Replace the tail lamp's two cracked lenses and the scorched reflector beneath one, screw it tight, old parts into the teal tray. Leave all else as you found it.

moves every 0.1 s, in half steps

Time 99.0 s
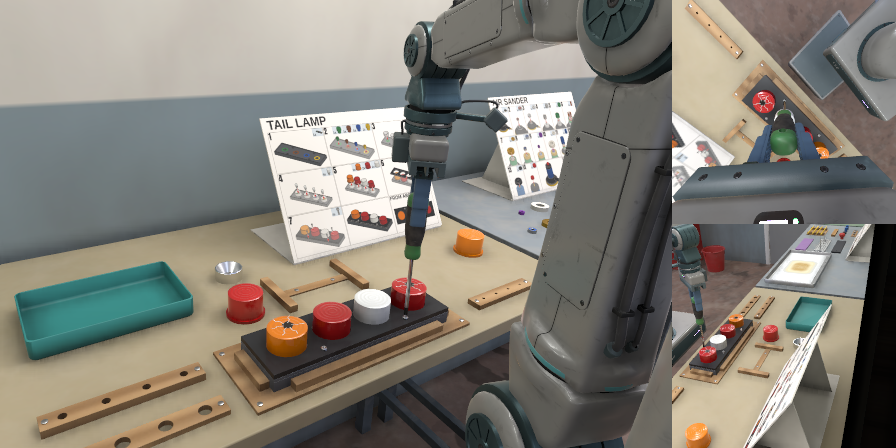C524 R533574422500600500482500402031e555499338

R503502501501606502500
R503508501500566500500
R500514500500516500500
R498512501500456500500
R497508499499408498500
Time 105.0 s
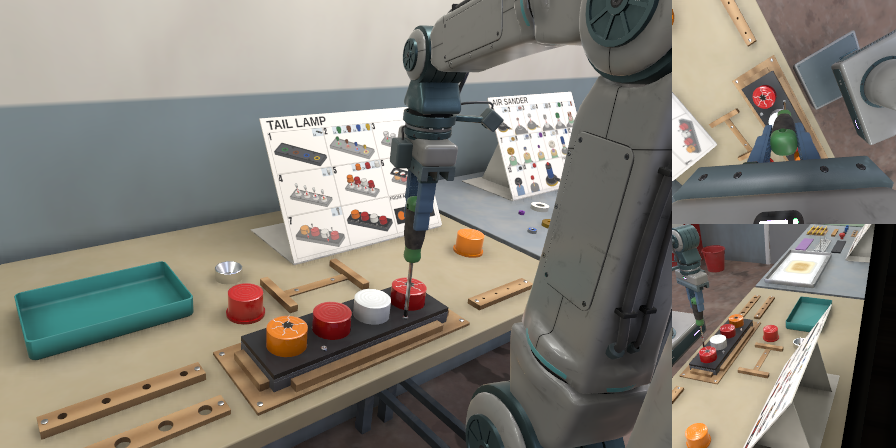C524 R533575422500600501530501405031e555499338

R502508499497380499500
R503508498497380499500
R503506498499380498500
R502506499499380498500
R503506501499380498500
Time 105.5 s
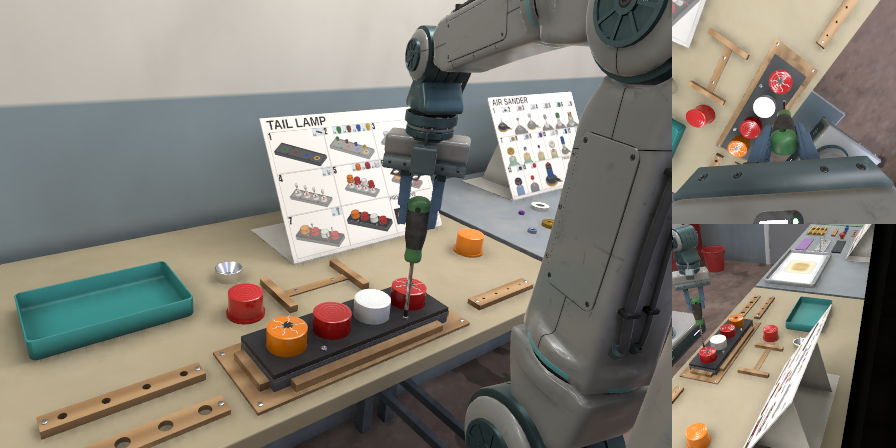C524 R534575421499600500596501473031e556500338

R503506501499380498500
R503506501499380498500
R501506502499380498500
R501506502499380498500
R501506502499380498500
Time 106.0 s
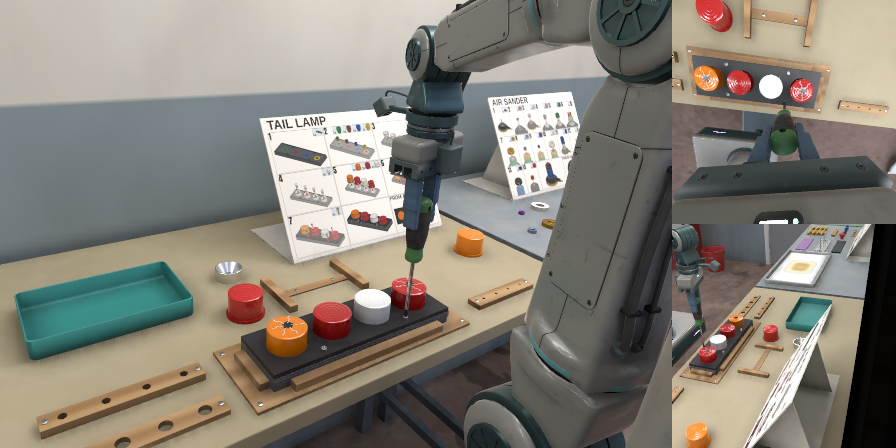C524 R534575421500600500559500581031e557500338

R501506502500380500500
R501506502500380500500
R501506502500380500500
R501506502499380498500
R501506502499380498500
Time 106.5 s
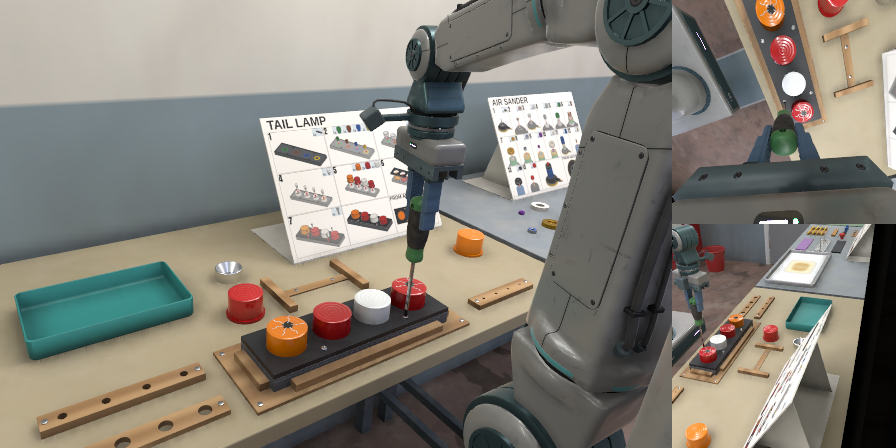C524 R535575421500600500455500589031e558500338

R501506502499380498500
R501506502499388498500
R501506502499428498500
R501506502500472500500
hold
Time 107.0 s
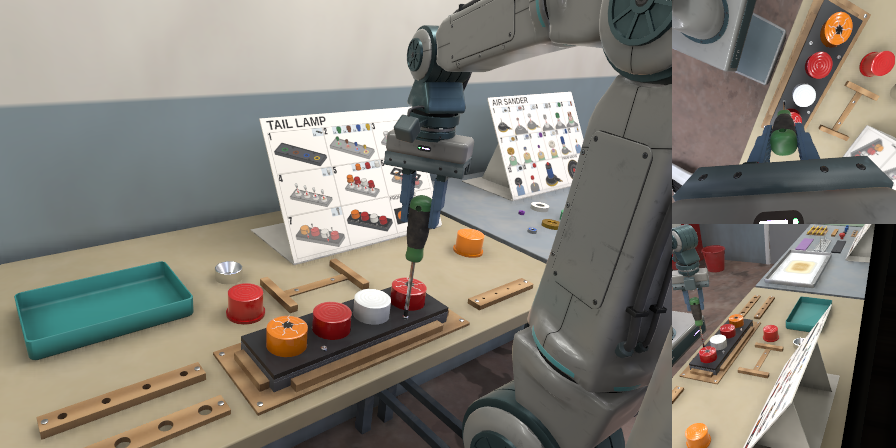C524 R535575422500600501410500544031e559500339

hold
R500498500
R500490500499508498500
R502488499500548500500
R502494499500592500500
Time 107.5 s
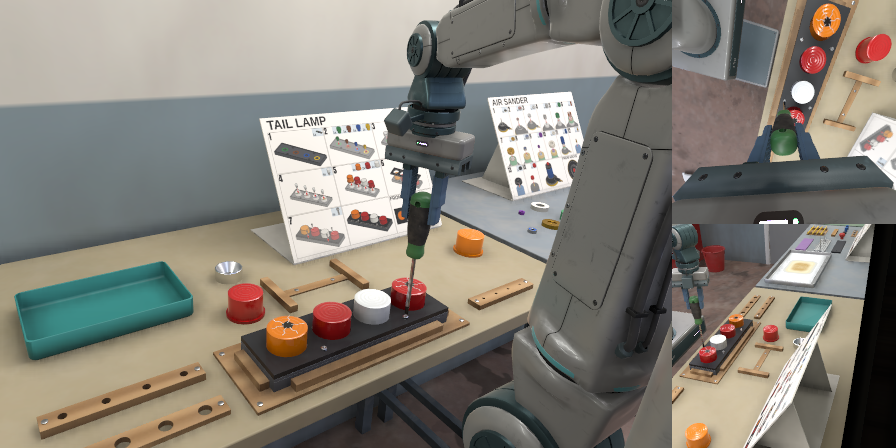C524 R535574422500600501424500565031e559500338

R501498497500612500500
R498500497500616500500
R500500496501618502500
R500500496501618502500
R499500498500618500500
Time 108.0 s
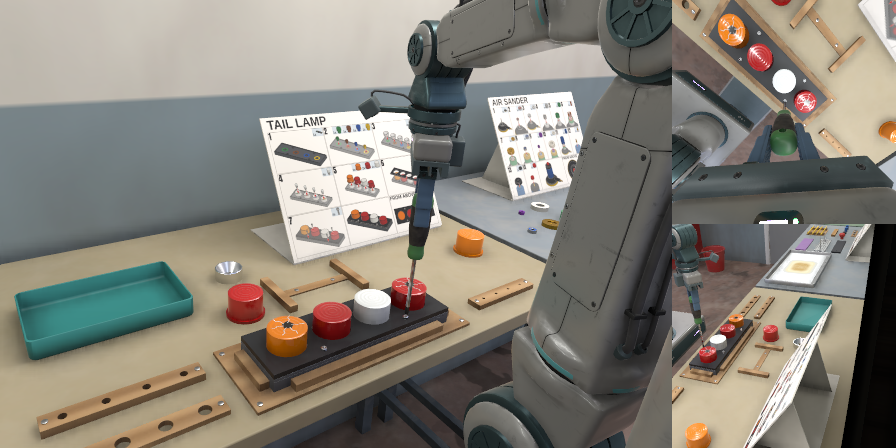C524 R535574421500600500511500599031e558500337

R497500499500618500500
R496500500501618502500
R497500499501618502500
R497500499500618500500
R497500502500618500500
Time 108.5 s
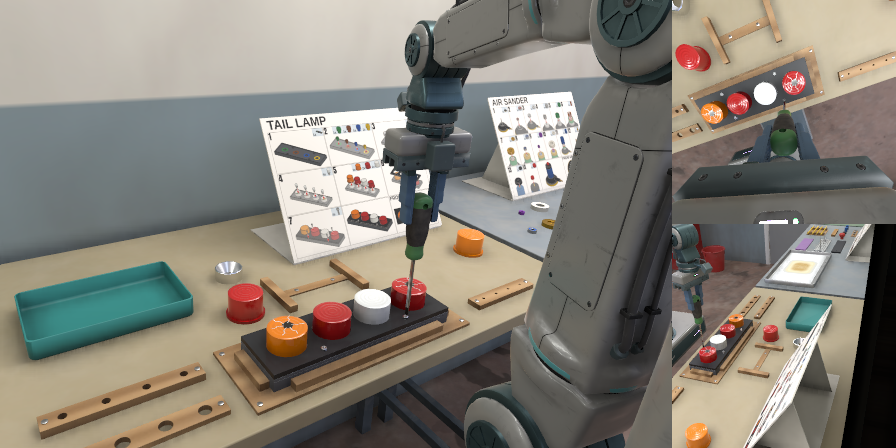C524 R534574421500600500594500534031e557500337

R497500502501616502500
R497500502501616502500
R498500501501618502500
R499500503501618502500
R501500502500618500500
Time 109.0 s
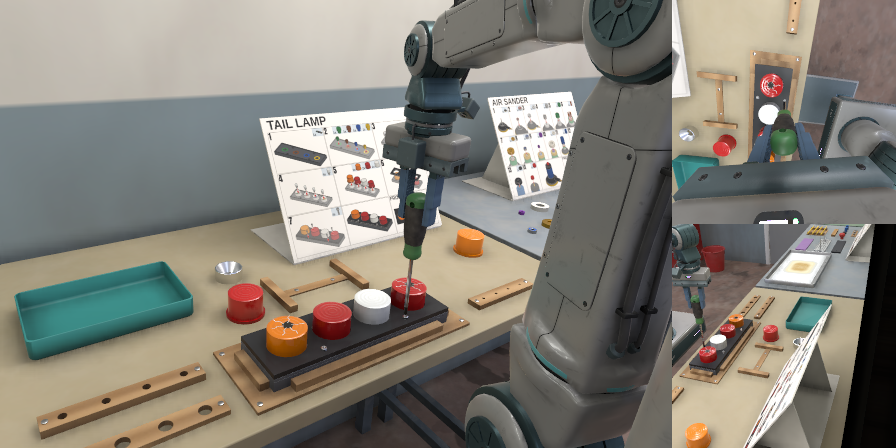C524 R533574421499600500565500424031e556499337

R499498503500618500500
R500500504501618502500
R502500503501618502500
R503500501500618500500
R501500502500610500500
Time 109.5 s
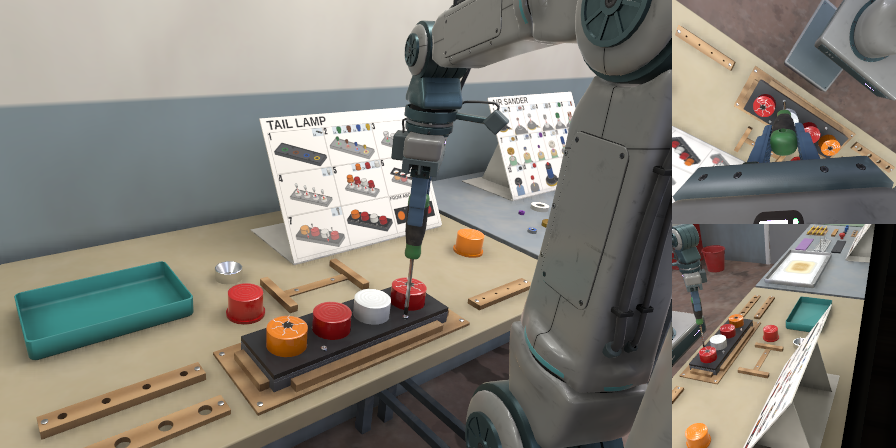C524 R534574422500600500472500404031e554499338

R501508502502568499500
R501516502502516499500
R499512498500454500500
R497508499500406500500
R497508499497386499500
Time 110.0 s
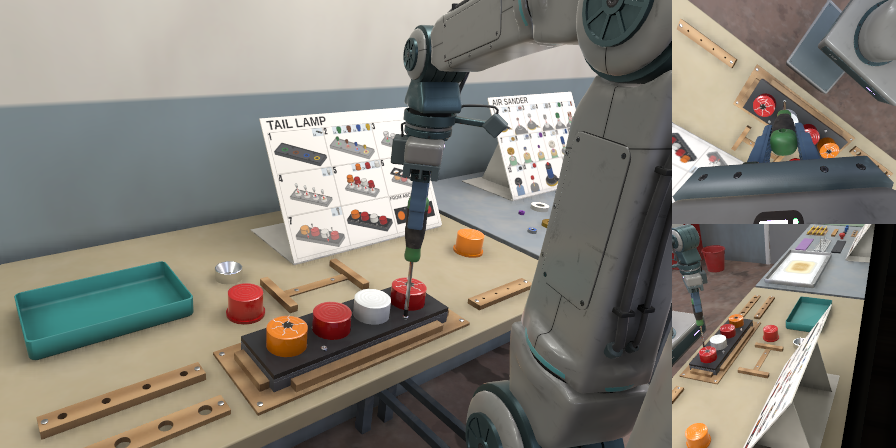C524 R534575422500600501487501401031e554499338

R499508498497382499500
R500508496498380501500
R501508494500380500500
R501508497499380498500
R502508499496380498500
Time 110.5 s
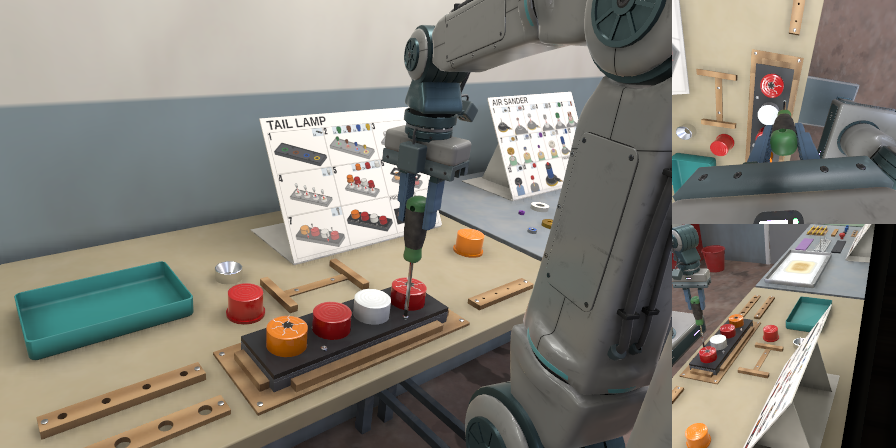C524 R533575421500600501575501434031e556500337

R504508500496380498500
R504508500499380498500
R503508498499380498500
R503508501498380497500
R501508502499380498500
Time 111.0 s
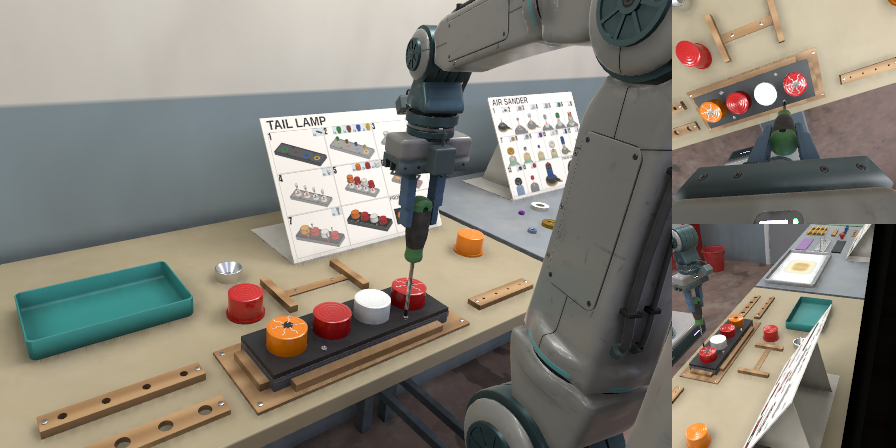C524 R534575421500600500588501548031e557500338

R503508501499380498500
R501508502499380498500
R501508502499380498500
R501508502499380498500e496500500
R501508502500380500500
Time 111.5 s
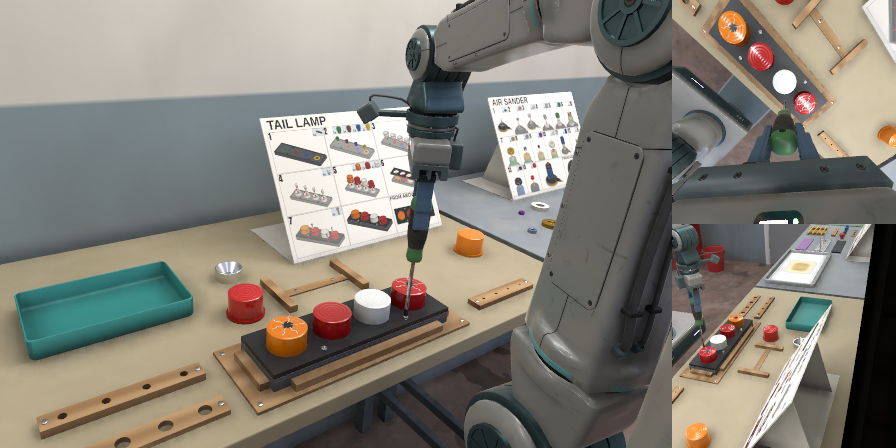C524 R535575421500600500497500600031e557500338

R501508502500380500500
R501508502499378498500
R501508502499380498500
R502508503499388498500
R501508502500428500500
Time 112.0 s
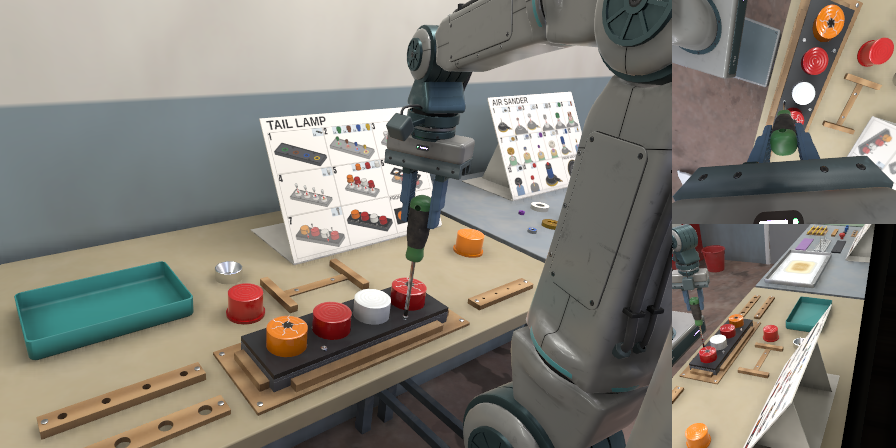C524 R535575422500600501412500548031e558500338

hold
R500508500499494498500
hold
hold
R501498502
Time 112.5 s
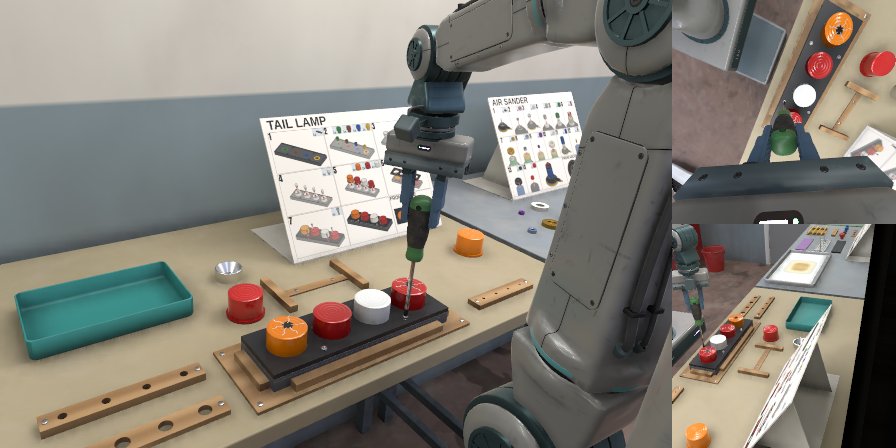C524 R535575422500600501410500544031e558500338

R501488502500508500500
R502488499500548500500
R502494496500592500500
R501500497500612500500
R499500498500616500500
